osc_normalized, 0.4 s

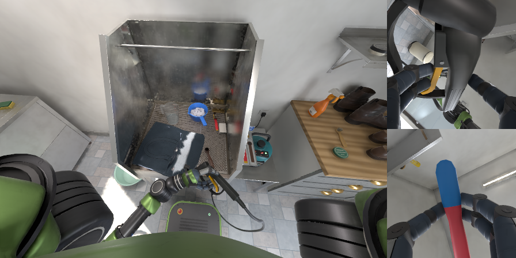R 158 -674 939, 61 -11 78, -24 92 32, 13, tips 0 -14 144, 12 17 146, -12 15 146. L 265 -74 1032, 19 -90 -39, 48 -26 84, 46, tips 0 30 145, 12 -31 146, -12 -35 146. Base. Head 5 55. Camera 102 4 1651, 57 5 -82, 9 -100 0

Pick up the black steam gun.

[0.000, 0.000, 0.000, 0.000, 0.000, 0.000, 1.00, 0.000, 0.000, 0.000, 0.000, 0.000, 0.000, 0.000, 0.000, 0.000, 0.000, 0.000, 0.000, 0.000, 0.000, 0.000, 0.50, 0.000, 0.000, 0.000, 0.000, 0.000, 0.000, 0.000, 0.000, 0.000, 0.000, 0.000, 0.000, 0.000, 0.000]
